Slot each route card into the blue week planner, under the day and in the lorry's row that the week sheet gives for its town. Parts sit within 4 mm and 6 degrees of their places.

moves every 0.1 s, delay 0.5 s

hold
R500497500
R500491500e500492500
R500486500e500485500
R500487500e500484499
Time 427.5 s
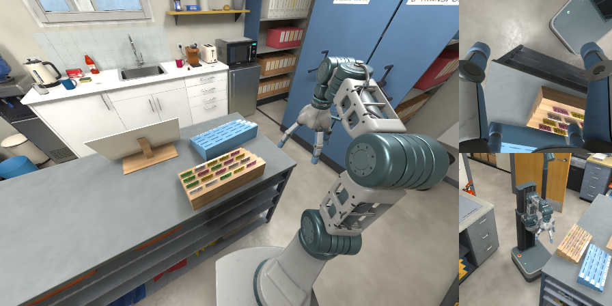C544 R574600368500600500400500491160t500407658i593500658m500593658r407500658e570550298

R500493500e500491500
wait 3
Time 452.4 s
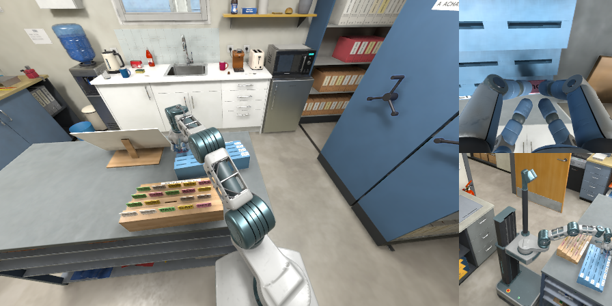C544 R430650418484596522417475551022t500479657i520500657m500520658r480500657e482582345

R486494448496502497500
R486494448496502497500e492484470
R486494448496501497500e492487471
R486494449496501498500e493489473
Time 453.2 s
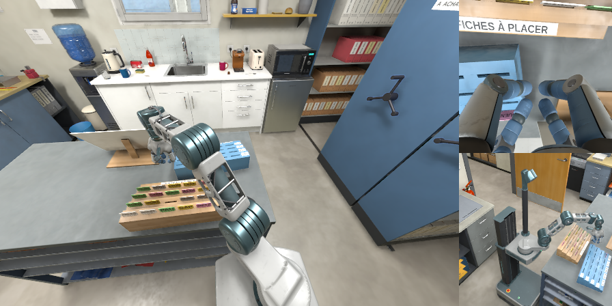C544 R420640381491599513418485556021t500480657i520500657m500520658r480500657e478565321

R486494449495501498500
R486494449496502498500
R486495449496502497500
R487496450
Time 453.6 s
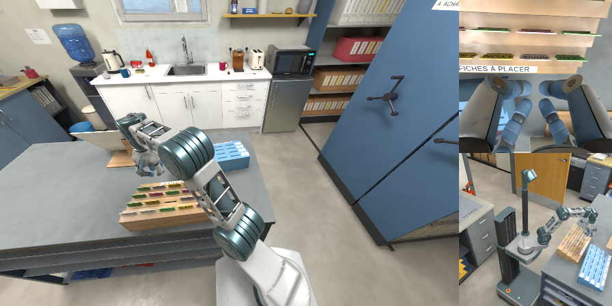C544 R414638359494599509419490558021t500480657i520500657m500520658r480500657e475561311

R487499454498500499500
R490502463
R494506477
R497507489499500500500
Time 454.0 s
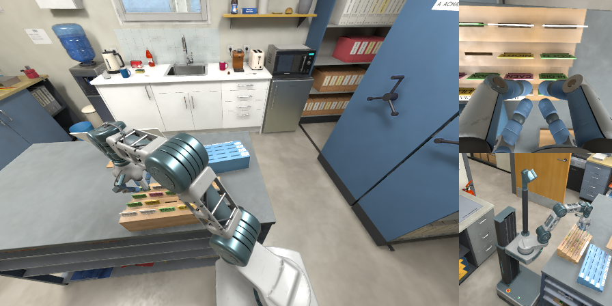C544 R408635337498600503421497561021t500480657i520500657m500520658r480500657e473559302

hold
hold
hold
hold
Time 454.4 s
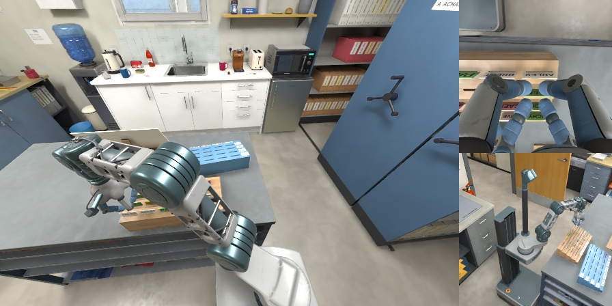C544 R404635320500600501421499561021t500480657i520500657m500520658r480500657e471559295

hold
R500505501
R500511501
R500514501
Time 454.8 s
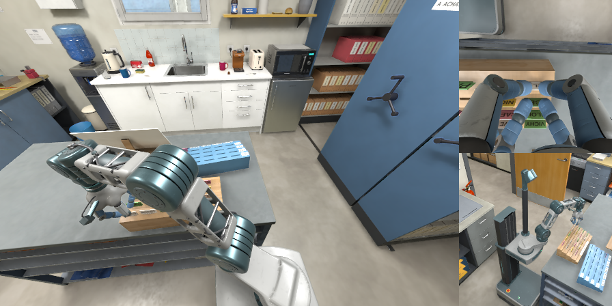C544 R403637318500600500421500561021t500480657i520500657m500520658r480500657e471559295

R500514500t500505500i495500500m500494500r505500500
R501511500
R500507500t500505500m500494500r505500500
R500504500t500505500i495500500m500494500r505500500
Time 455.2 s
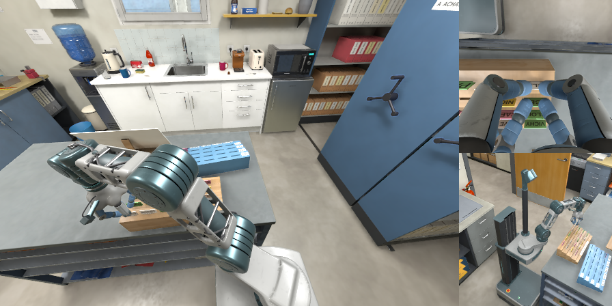C544 R403638318500600500421500561021t500480657i520500657m500520658r480500657e470559296

Rt500505500i495500500m500494500r505500500
R500501500t500505500i495500500m500494499r505500500
R501500500t500501500i499500500m500498499r501500500
R501494500t500504497i494500496m500492495r506500496
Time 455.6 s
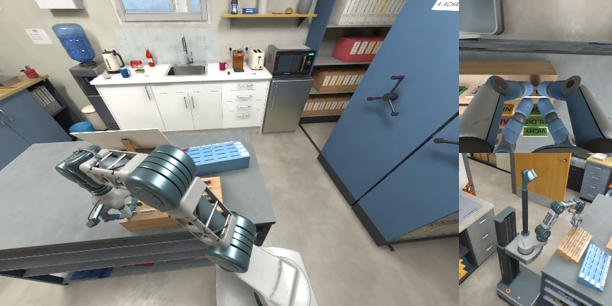C544 R403643318500600500421500561013t500484657i516500657m500516658r484500657e469560296

R500484500t500508495i488500493m500486492r512500493
R500470500t500510494i484500491m500483490r516500491
R501460502i486500492
R506461510r514500492
